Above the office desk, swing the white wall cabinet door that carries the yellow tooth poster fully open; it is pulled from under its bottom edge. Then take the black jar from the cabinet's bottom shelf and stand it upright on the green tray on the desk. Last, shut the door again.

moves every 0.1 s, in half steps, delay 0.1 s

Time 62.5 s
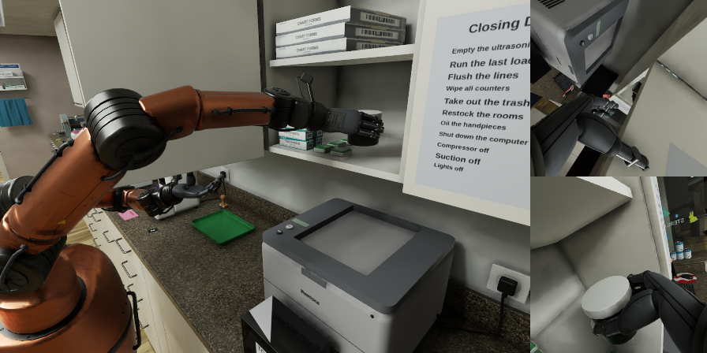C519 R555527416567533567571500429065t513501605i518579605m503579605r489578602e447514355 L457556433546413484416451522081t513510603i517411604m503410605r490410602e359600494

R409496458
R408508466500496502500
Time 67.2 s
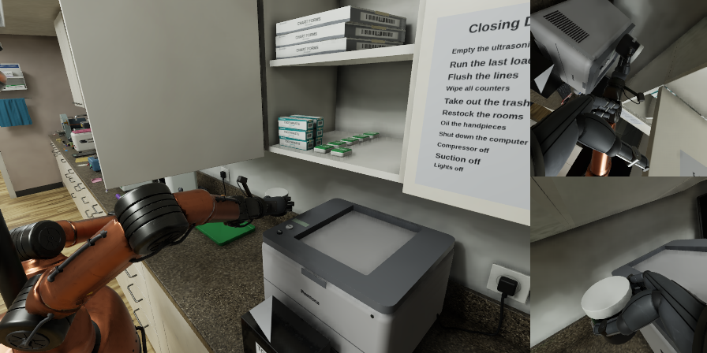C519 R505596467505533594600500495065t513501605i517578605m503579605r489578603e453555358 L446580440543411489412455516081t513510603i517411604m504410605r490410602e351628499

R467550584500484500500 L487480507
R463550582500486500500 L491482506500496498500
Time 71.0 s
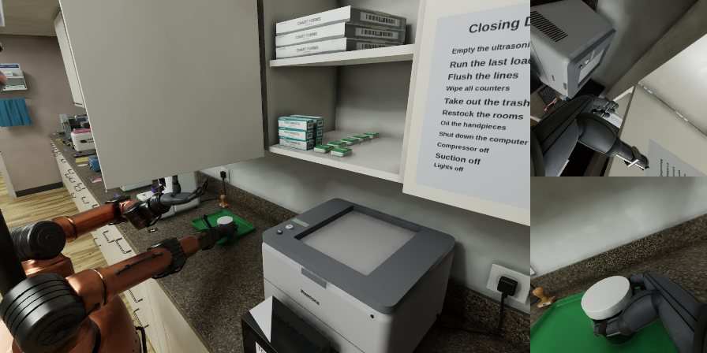C519 R445664550476534591597500526065t512501605i517578605m503579605r489578603e421623430 L442564445542409495409458506081t513510603i517411604m504410605r490410602e352615501

R500510500
R498510500
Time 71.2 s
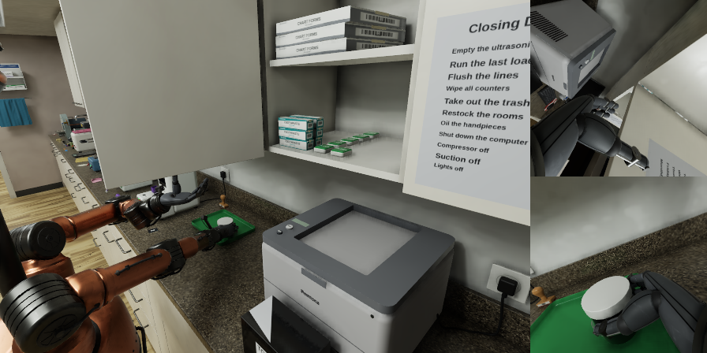C519 R445665549476534591597500526065t512501605i517578605m503579605r489578603e421624430 L443564445542409495409458506081t513510603i517411604m504410605r490410602e352615501

R498508500
R500498500
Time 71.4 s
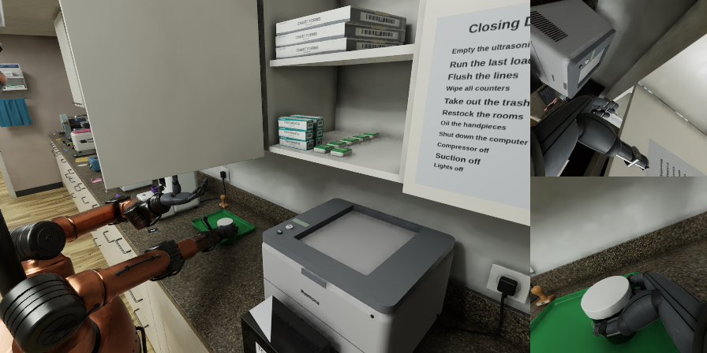C519 R445666550476534591597500526065t513501605i518578605m503579605r489578602e419625430 L442564445542409495409458506081t513510603i517411604m504410605r490410602e352615501

hold
hold
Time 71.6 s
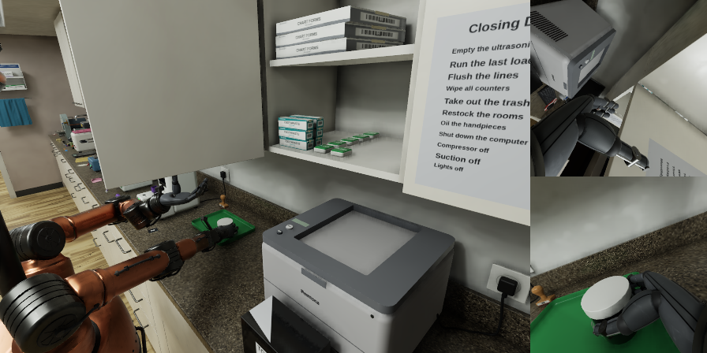C519 R445666550476534591597500526065t513501605i517578605m503579605r489578602e418626431 L442564445542409495409458506081t513510603i517411604m504410605r490410602e352615501

hold
R500498498
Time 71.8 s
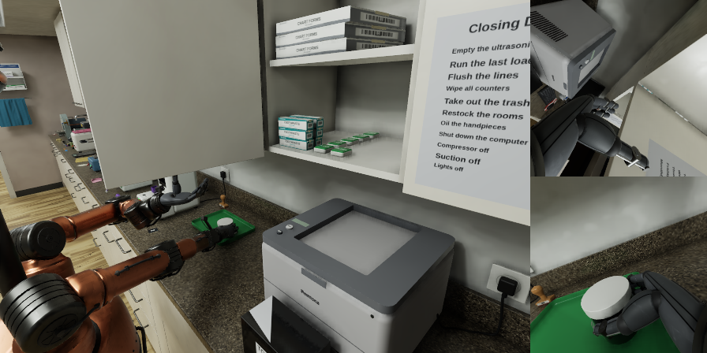C519 R445666550476534591597500526065t513501605i517578605m503579605r489578602e419625430 L443564445542409495409458506081t513510603i517411604m504410605r490410602e352615501

hold
Rt500518500i500489501m500495500r500497500
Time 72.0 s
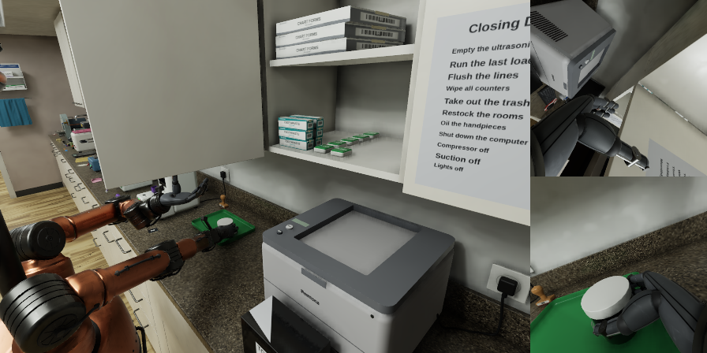C519 R445666550476534591597500526065t513501605i517578605m503579605r489578602e419625430 L442564445542409495409458506081t513510603i517411604m504410605r490410602e352615501

Rt500507501i500496501m500498500r500499500
Rt500499500i500501500m500501500r500501500
R500500500t500497500i500503500m500503500r500503500
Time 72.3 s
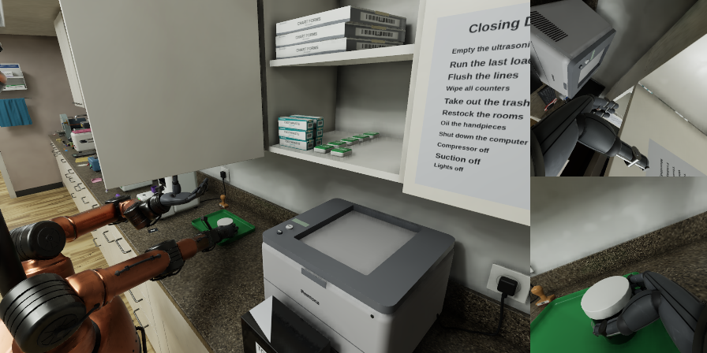C519 R445666550476534591597500526066t512500605i517579606m503579605r489578602e419625430 L442564445542409495409458506081t513510603i517411604m504410605r490410602e352615501

Rt500496500i500505500m500505500r500505500
Rt500491499i500510499m500510500r500508500
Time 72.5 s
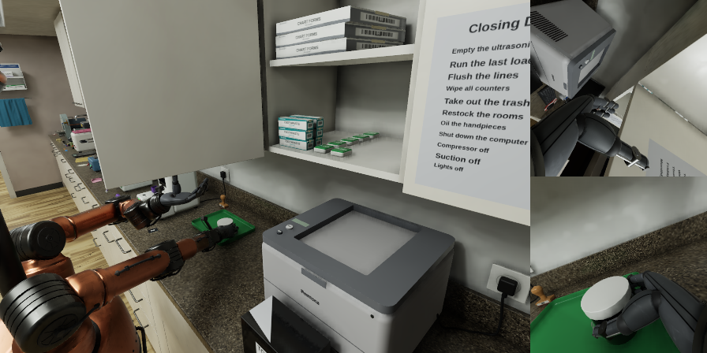C519 R445666550476534591597500526069t512498605i518580606m503580605r489579602e419625430 L443564445542409495409458506081t513510603i517411604m504410605r490410602e352615501

Rm500508500r500507500
Ri500504499r500507500
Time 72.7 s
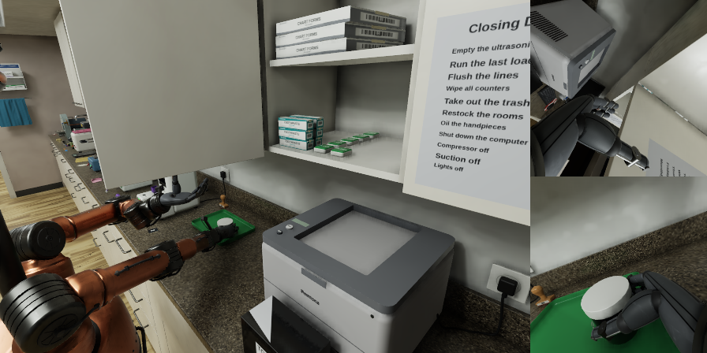C519 R445666550476534591597500526078t512494605i518585605m503585606r489583603e419625430 L442564445542409495409458506081t513510603i517411604m504410605r490410602e352615501

hold
hold
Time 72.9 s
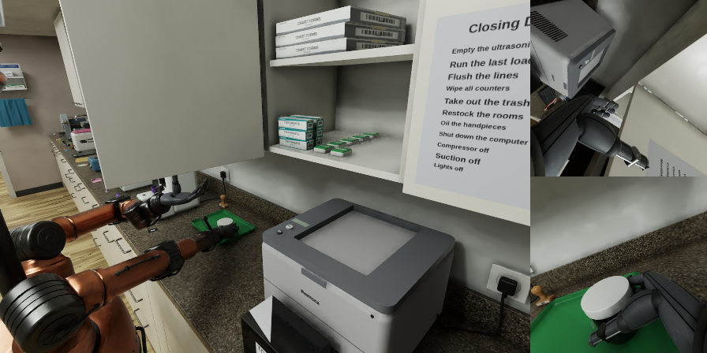C519 R445666550476534591597500526081t512490603i518588604m503589606r489588603e419625430 L443564445542409495409458506081t513510603i517411604m504410605r490410602e352615501

hold
hold
R500498498
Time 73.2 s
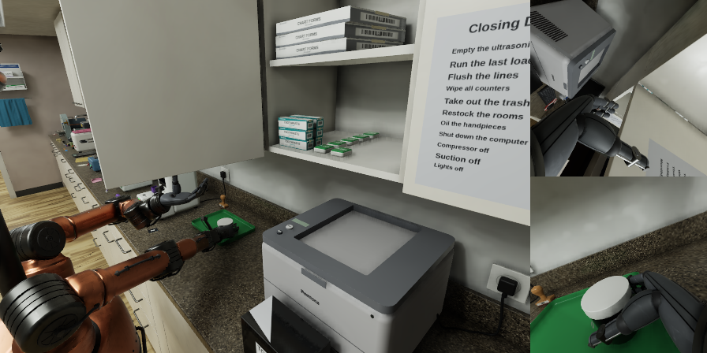C519 R445666550476534591597500526081t512489603i518589604m503590606r489590602e419626430 L442564445542409495409458506081t513510603i517411604m504410605r490410602e352615501

R503494493
R508486486502500502500
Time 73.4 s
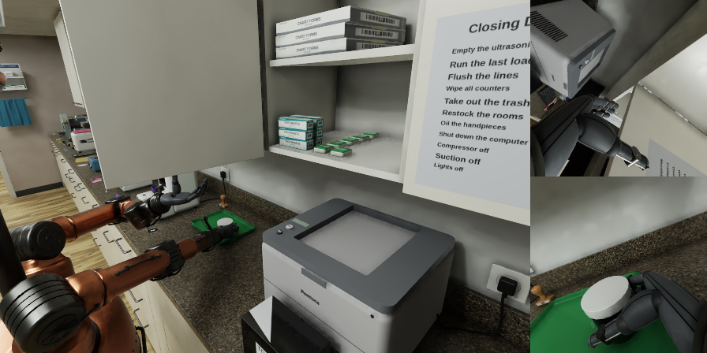C519 R445666549476534591597500526081t512489603i518589604m503590606r489590602e419625430 L442564445542409495409458506081t513510603i517411604m504410605r490410602e352615501

R511480473
R513476461
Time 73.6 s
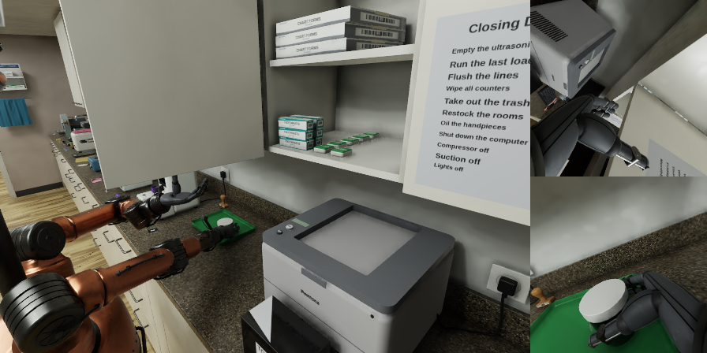C519 R446664548476533591597500526081t512489603i518589604m503590606r489590602e423623429 L442564445542409495409458506081t513510603i517411604m504410605r490410602e352615501

R515474450
R518472444
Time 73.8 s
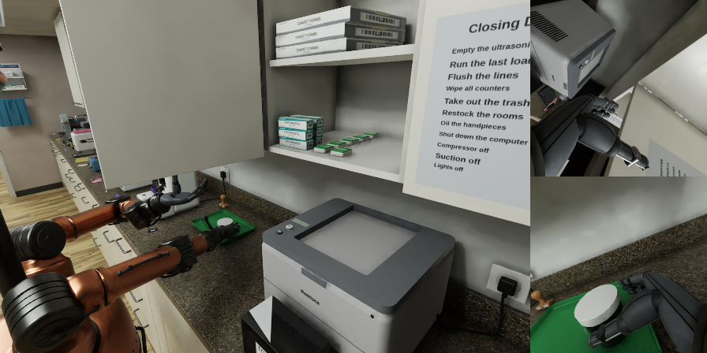C519 R448661543476533591597500526081t512489603i518589604m503590606r489590602e432618425 L443564445542409495409458506081t513510603i517411604m504410605r490410602e352615501

R534464445
R552456450500500500500
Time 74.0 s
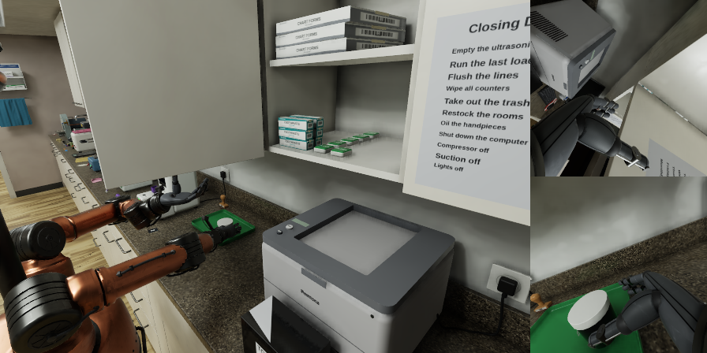C519 R451658536476533591597500526081t512489603i518589604m503590606r489590602e440613420 L442564445542409495409458506081t513510603i517411604m504410605r490410602e352615501

R560452450
R560450450 L500496500
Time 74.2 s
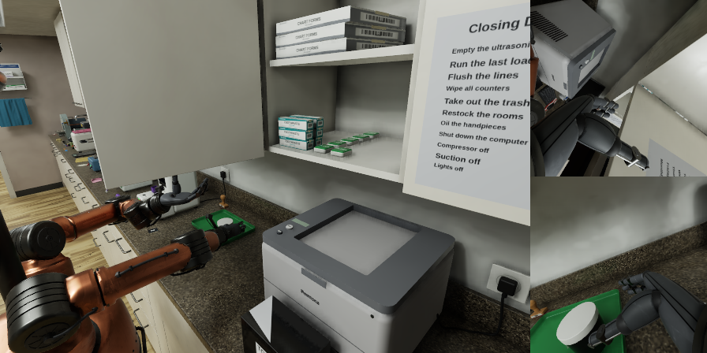C519 R457653531476533591597500525081t512489603i518589604m503590606r489590602e446608415 L443564445542409495409458506081t513510603i517411604m504410605r490410602e352615501

R549458458502500500500 L509472504498494500500
R533472471 L519444513496486501500
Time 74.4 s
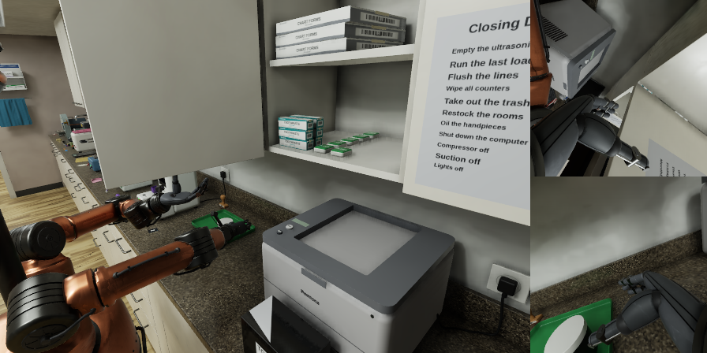C519 R464647525476533592597500525081t512489603i518589604m503590606r489590602e451603409 L443564446542409496409458506081t513510603i517411604m504410605r490410602e352615501

R517484485 L524430518496484501500
L522430520498486502500
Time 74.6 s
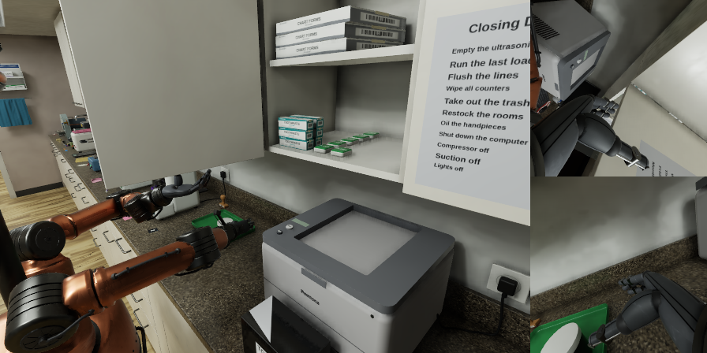C519 R467645523476532592597499525081t512489603i518589604m503590606r489590602e454601405 L445556448542409500409458501081t513510603i517411604m504410605r490410602e355609501

L514440520498492502500
L509456515500496502500
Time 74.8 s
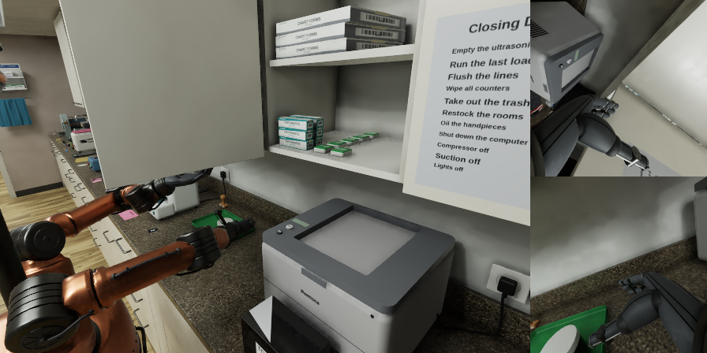C519 R467645523476532592597499525081t512489603i518589604m503590606r489590602e455600405 L448549450543410502410457497081t513510603i517411604m504410605r490410602e358602500

R498500500 L505476507
hold
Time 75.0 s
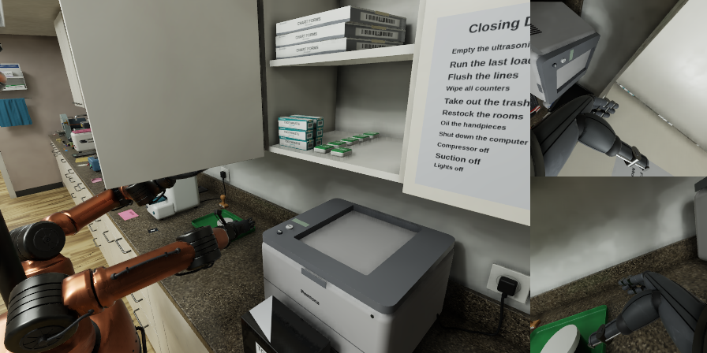C519 R467645523476532592597499525081t512489603i518589604m503590606r489590602e454600405 L449545451543410502410457496081t513510603i517411604m504410605r490410602e357597500

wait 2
L498500500
L500500498
L511500484498504500500
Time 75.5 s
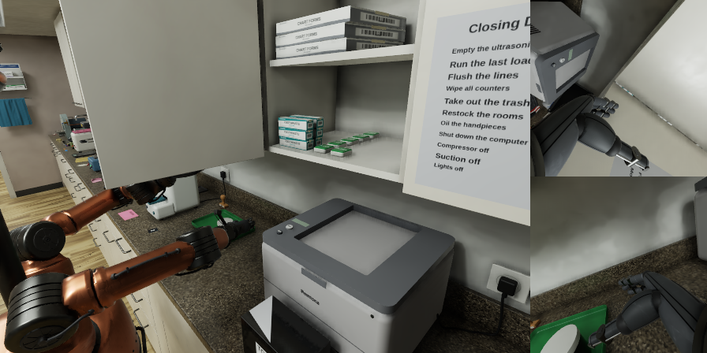C519 R467645523476532592597499525081t512489603i518589604m503590606r489590602e454600405 L449545451543410502410457496081t513510603i517411604m504410605r490410602e357597500

L525498469494508503500
L528498466494508503500
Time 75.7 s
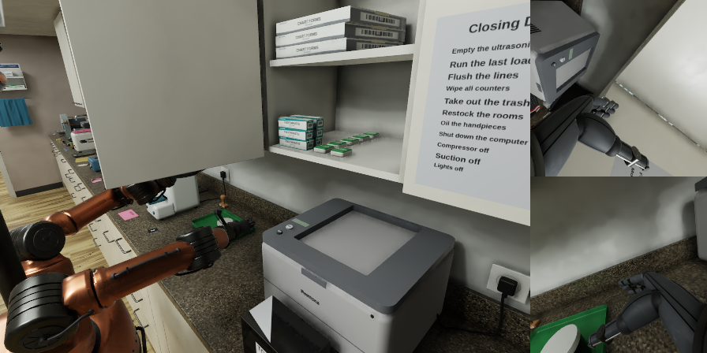C519 R467645523476532592597499525081t512489603i518589604m503590606r489590602e454600405 L450545450544410502410456497081t513510603i517411604m504410605r490410602e359597500

L523498469496506503500
L521498470498506502500
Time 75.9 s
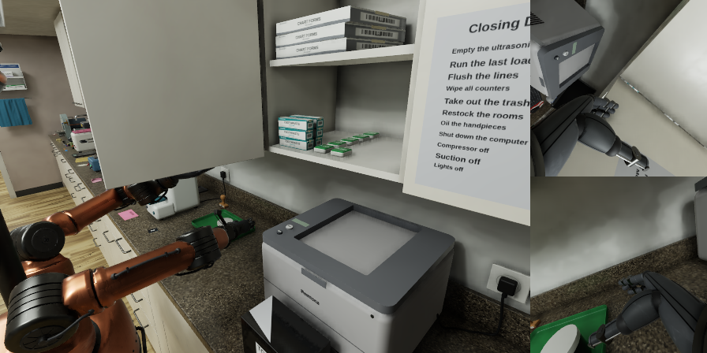C519 R467645523476532592597499525081t512489603i518589604m503590606r489590602e454600405 L453545447545411503411455501081t513510603i517411604m504410605r491411603e363596498

L528498462498508502500r497497499
L537498458497510505500r497497499
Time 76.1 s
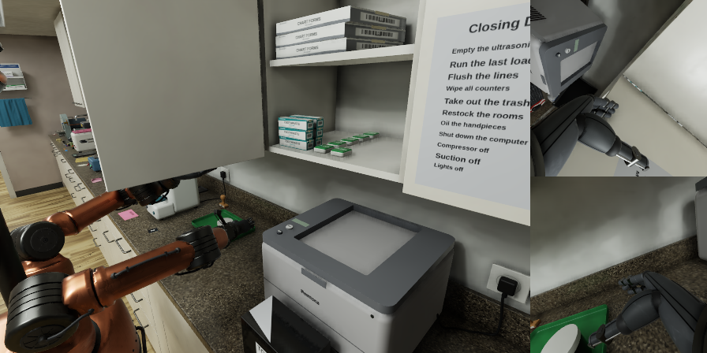C519 R466645523476532592597499525081t512489603i518589604m503590606r489590602e454600405 L455545444546411503411454502081t513510603i517411604m504410605r493412603e366595496

L543496457495510505500r497496498
R500498498 L549496458494510503500r496495498
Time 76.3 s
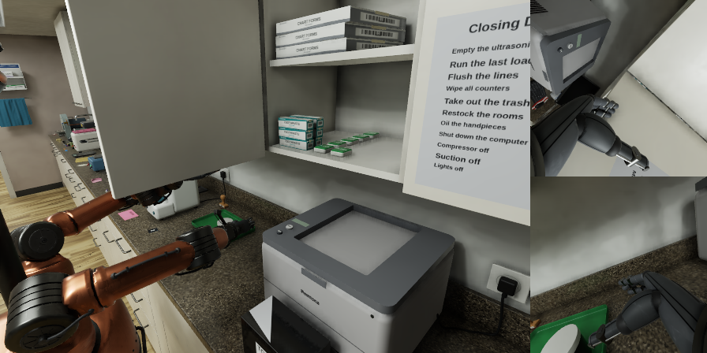C519 R467645523476532592597499525081t512489603i518589604m503590606r489590602e454600405 L459545441547412503412453506081t513510603i517411604m504410605r493413603e370595494

L556498461494508503500r496495498
L563498466495506505500r495495499
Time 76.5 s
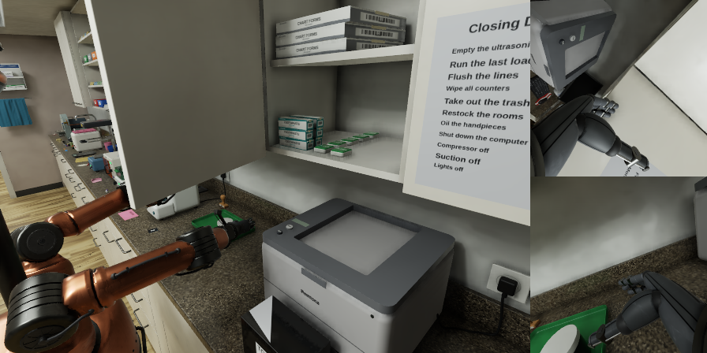C519 R467645523476532592597499525081t512489603i518589604m503590606r489590602e455600405 L464544436549413503413452510081t513510603i517411604m504410605r492412602e375594491

L566498473497506505500r495495499
L564498482497504505500
